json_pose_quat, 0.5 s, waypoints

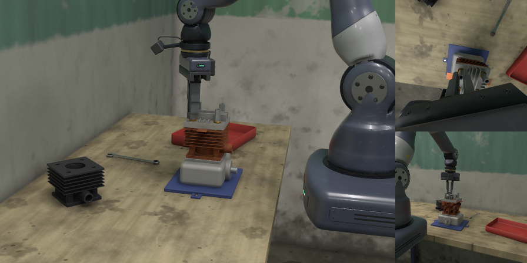R 441 -80 950, 0 1 -100, 43 -90 0, 11. Base. Camera 203 1101 1238, 18 -94 -27, -98 -20 3
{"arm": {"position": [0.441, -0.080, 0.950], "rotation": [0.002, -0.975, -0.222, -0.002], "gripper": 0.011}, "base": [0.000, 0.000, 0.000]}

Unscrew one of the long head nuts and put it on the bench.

{"arm": {"position": [0.440, -0.080, 0.951], "rotation": [-0.001, -0.730, -0.684, -0.006], "gripper": 0.000}}
